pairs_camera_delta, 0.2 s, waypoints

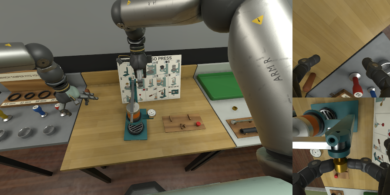R -26 -71 571, 6 79 61, -5 -60 80, 16, tips 0 -19 129, 23 79 144, 0 15 130, -23 79 145. L -362 56 614, -1 65 76, -69 55 -48, 74, tips 0 47 145, 23 -102 129, 0 -45 146, -23 -101 131. Base. Camera 641, 0 -67 -74

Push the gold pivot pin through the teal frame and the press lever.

R: position x=-3 y=+0 z=-1 grip=-15 thumb thumb_x=+0 thumb_y=+6 thumb_z=-3 index index_x=+0 index_y=-2 index_z=+1 middle middle_x=+0 middle_y=-10 middle_z=-5 ring ring_x=+0 ring_y=-1 ring_z=+0 | L: position x=-1 y=+0 z=+0 grip=+1 thumb thumb_x=+0 thumb_y=+0 thumb_z=+0 index index_x=+0 index_y=+0 index_z=-1 middle middle_x=+0 middle_y=-1 middle_z=+0 ring ring_x=+0 ring_y=-2 ring_z=-2 | base forward=+0 left=+0 turn_left=+0.0
